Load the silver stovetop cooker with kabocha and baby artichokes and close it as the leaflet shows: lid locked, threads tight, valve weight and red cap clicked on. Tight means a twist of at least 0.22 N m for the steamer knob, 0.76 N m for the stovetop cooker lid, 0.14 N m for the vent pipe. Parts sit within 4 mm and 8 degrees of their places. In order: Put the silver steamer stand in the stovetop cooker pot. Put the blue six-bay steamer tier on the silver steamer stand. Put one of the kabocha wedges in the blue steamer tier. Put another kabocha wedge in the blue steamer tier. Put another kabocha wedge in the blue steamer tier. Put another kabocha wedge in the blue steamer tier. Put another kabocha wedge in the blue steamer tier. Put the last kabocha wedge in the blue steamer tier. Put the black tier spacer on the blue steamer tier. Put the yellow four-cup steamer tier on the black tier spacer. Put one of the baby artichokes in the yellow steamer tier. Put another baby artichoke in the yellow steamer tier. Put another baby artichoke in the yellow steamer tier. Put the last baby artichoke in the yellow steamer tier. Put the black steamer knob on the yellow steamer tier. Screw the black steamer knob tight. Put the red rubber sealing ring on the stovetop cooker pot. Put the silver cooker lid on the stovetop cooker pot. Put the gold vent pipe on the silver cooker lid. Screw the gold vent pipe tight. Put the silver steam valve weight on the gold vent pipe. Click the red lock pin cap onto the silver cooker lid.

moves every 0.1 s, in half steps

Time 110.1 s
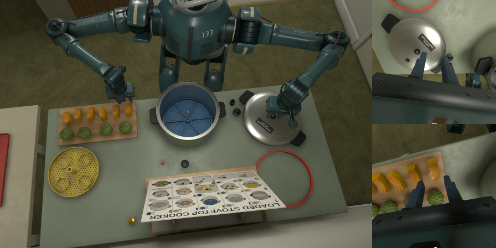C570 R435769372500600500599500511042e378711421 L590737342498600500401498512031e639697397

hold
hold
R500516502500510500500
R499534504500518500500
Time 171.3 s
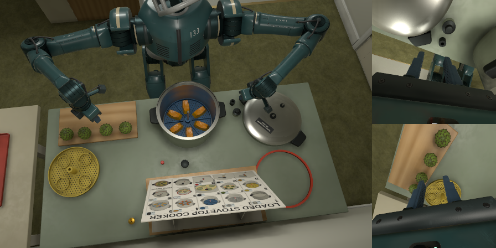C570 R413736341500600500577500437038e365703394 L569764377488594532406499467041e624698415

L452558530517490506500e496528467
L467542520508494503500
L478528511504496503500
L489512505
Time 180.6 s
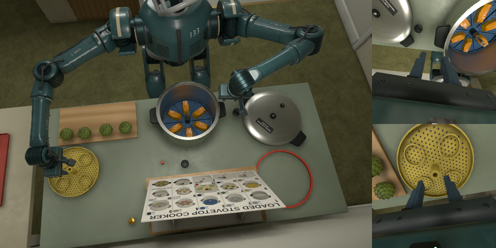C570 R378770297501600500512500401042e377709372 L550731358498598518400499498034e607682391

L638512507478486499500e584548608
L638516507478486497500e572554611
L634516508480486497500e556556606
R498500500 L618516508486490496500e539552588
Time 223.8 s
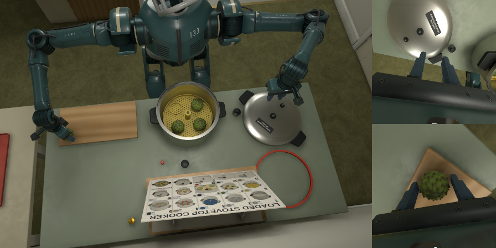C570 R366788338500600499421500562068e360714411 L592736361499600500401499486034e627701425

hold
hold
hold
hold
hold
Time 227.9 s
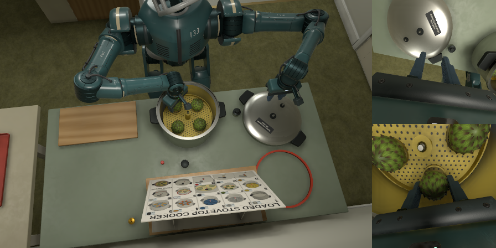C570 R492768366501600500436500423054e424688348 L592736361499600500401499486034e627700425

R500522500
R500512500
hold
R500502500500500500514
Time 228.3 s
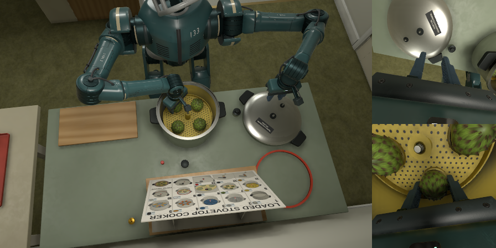C570 R492771366501600499437500423054e424690348 L592736361499600500401499486034e627700425

hold
hold
hold
hold
hold
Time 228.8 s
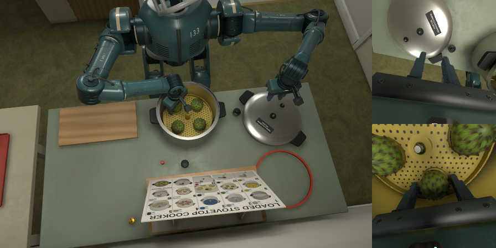C570 R492771366501600499437500423068e424690348 L592736361499600500401499486034e627700425

R500476500 L486500482
R500450500 L469500461500498500514
R500422498 L446506436500494500500
R500402500 L428514420500490500500
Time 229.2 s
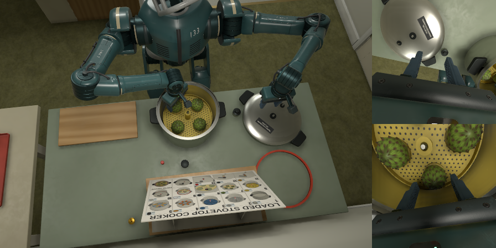C570 R493759366501600499437500423068e422686350 L584737351499600500401499484048e625696416

R496390497 L413520410500484500500e454460395
R486392496 L403524410498478500500e442464393
R461402487 L395526413498474500500e432472394
R431418476 L390530417498474502500e423484397
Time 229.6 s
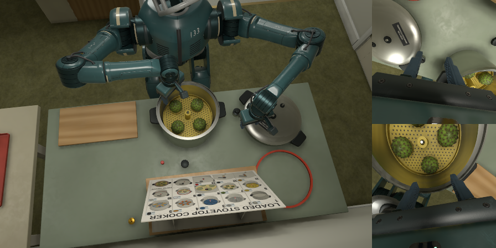C570 R487737365501600499437500423068e414677356 L563742333500600500405500468048e612689394

R400444466502500502500 L387532422498474502500e416494402
R378466459 L385534426500474500500e409500409
R369486456 L384536432500474500500e402502418
R365496456 L381542438498474500500
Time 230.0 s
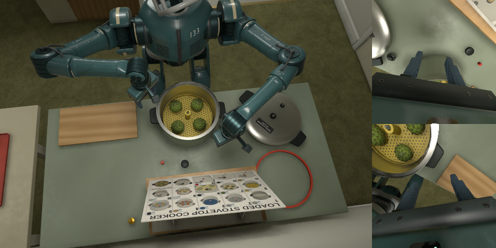C570 R462730356501600500437501422068e390682367 L539749318499600501413500451048e593688374

R365506456 L382546446498474500500
R365512456e415556577 L382550450498474502500
R367516456e431552575 L383560456498474502500
R371518456e446548569 L390568465498478500500
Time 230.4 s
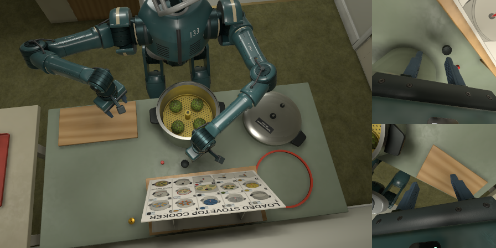C570 R434732347501600500437501422068e372694383 L514761308499600500423500436048e570695362

R384520460 L412572476498484500500
R402518467 L440572484498490502500
R431512476 L467560490
R456508484 L486542496
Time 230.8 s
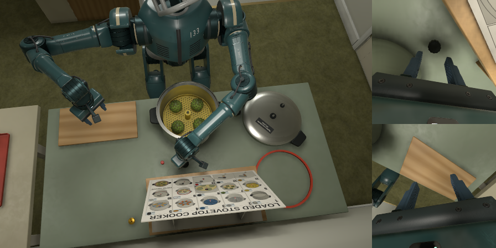C570 R415735341501600500437501422068e365701393 L502774305499600500427499431048e555704358

R477506493 L496520499
hold
hold
R502500498
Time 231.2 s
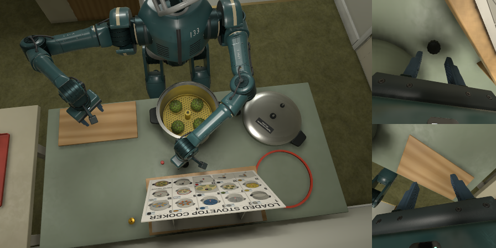C570 R413736341500600500437500422068e365702394 L502776305499600499427499431048e554705358

L500504498500500500497
L502518498
L504538499
L504556499500498498500
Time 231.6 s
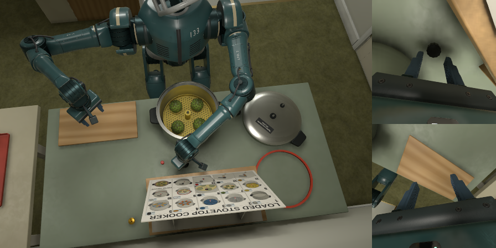C570 R414736341500600500437500422068e365702394 L503781305499600500427499431045e554708357

R500500500 L502564498
L500554500500500500500
L500538500
L500524500
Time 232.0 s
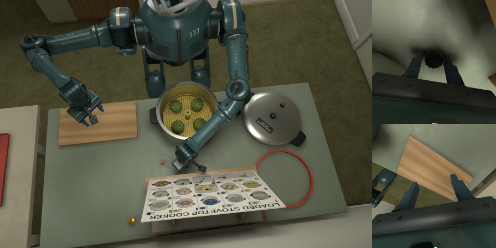C570 R414736341500600500437500422068e365702394 L503792305499600500428500431045e552714357

L500514500
hold
hold
L500500500500500500478
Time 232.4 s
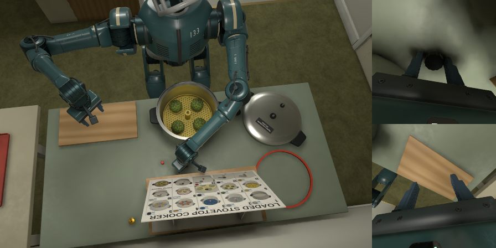C570 R414736341500600500437500422068e365702394 L503793305499600500428499431045e552715357

hold
hold
hold
hold
hold
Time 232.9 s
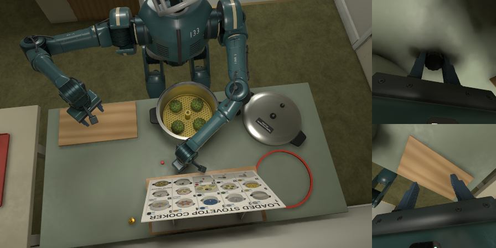C570 R414736341500600500437500422068e365702394 L503793305499600500428499431034e552715357

L500476500
L500450500
L500414498
L500390502
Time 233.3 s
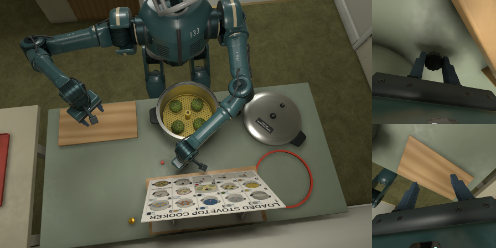C570 R414736341500600500437500422068e365702394 L503780304499600499428499431034e554710357

L499370504
L499362508e509422511
L500360516e506420515
L501360522500496500500
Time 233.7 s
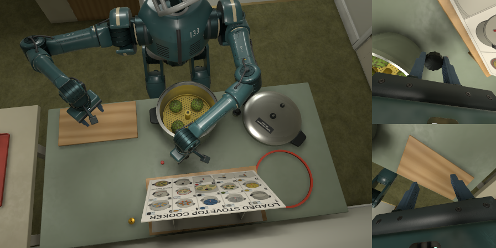C570 R414736341500600500437500422068e365702394 L503751307499600499428499431034e556694360

L502366531502480500500
L501372536502458500500
L501390540500432500500
L501408540500410500500
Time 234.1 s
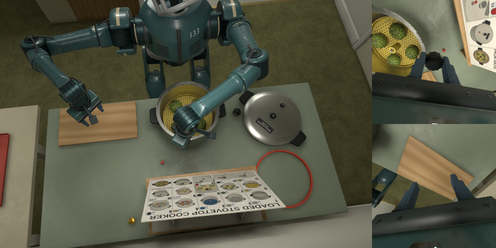C570 R414736341500600500437500422068e365702394 L503725315499600499459499409034e559679365

L502424543502400500500e506442529
L502434547502396500500e508442533
L501440553500396500500e513444538
L502444557500396500500e515446540
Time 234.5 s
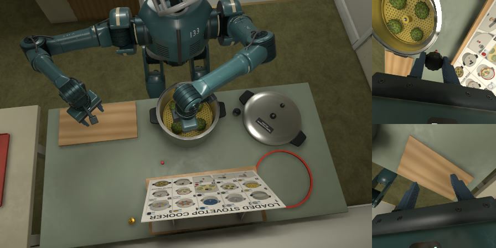C570 R414736341500600500437500422068e365702394 L503711325499600500532500405034e561667372

L503454565502396500500e518448545
L505466571502396500500e522450549
L504486575502396500500e523452552
L504506575500396500500e523454554
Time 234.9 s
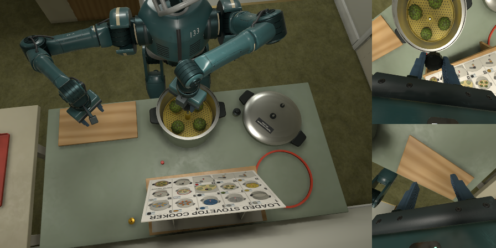C570 R414736341500600500437500422068e365702394 L504706341498600500588502453034e565656382

L503532569500396500500e517462551
L502550557502396500500e506468545
L502564543502396500500
L502572531500396500500
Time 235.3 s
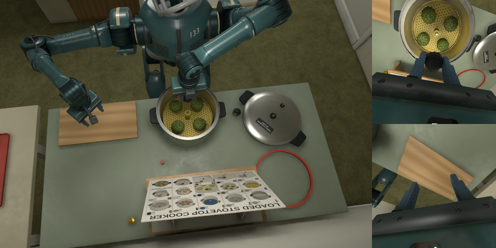C570 R414736341500600500437500422068e365702394 L504717352498600500596502527034e567649392

L503582523500400500500
L502588516500408500500e482498498
L501590510500432500500
L501586504500458500500
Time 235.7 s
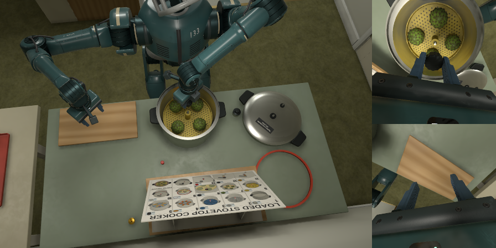C570 R414736341500600500437500422068e365702394 L504736355499600499566501576034e563648392

L500568502500480500500
L500544502
L500522500
hold
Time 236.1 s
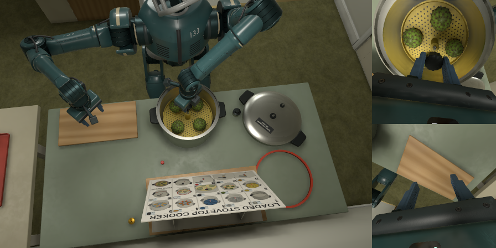C570 R414736341500600500437500422068e365702394 L504744355498600499561501579034e559649389

L500500500
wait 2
L502504500
L502508502
L502512502
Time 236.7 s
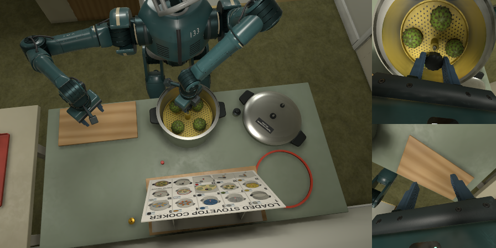C570 R414736341500600500437500422068e365702394 L504745355498600499561502579034e559649389

L502512502
L502512500
L500512500
L500512500
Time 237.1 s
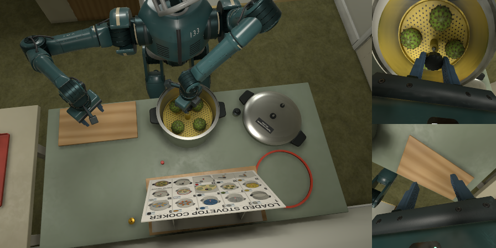C570 R414736341500600500437500422068e365702394 L505747355498600499561502579034e559650388

L500510500
L500510500
L500512500
L500512500
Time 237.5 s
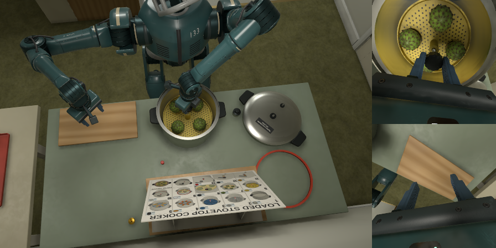C570 R414736341500600500437500422068e365702394 L505750355498600499561502579034e558651387

L500512500
L500512500
L500512500
L500510500
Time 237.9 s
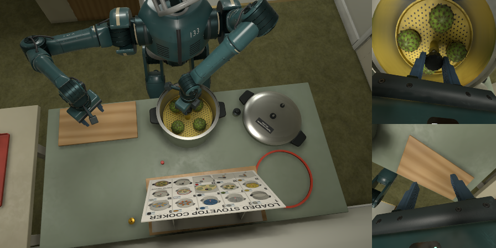C570 R414736341500600500437500422068e365702394 L505752355499600499562502579034e557652386

L500510500
L500512502
L500512502
L500512500
